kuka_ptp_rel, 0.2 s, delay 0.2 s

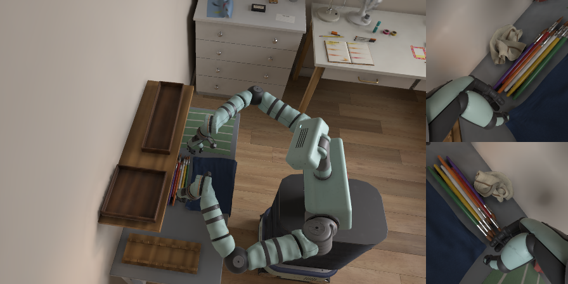R joints 102 60 -65 94 104 -94 79, 642 -145 852, -19 0 -98, 97 13 -19, 16, tips 13 25 104, 18 53 105, 4 54 106. L joints 95 46 -49 91 97 -112 91, 649 98 855, -16 -1 -99, -99 6 16, 13, tips 13 -27 104, 18 -52 105, 3 -52 105. Torso joints 85. Base. Camera 523 629 2111, 3 -55 -83, -99 -12 4

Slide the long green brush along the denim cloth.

R: PTP_REL {A1 -3.09, A2 3.37, A3 3.31, A4 2.17, A5 -0.48, A6 4.23, A7 -9.91}
R: GRIP(16.2)
L: PTP_REL {A1 0.90, A2 -2.17, A3 -1.71, A4 2.09, A5 -6.16, A6 -0.06, A7 4.32}
L: GRIP(13.0)
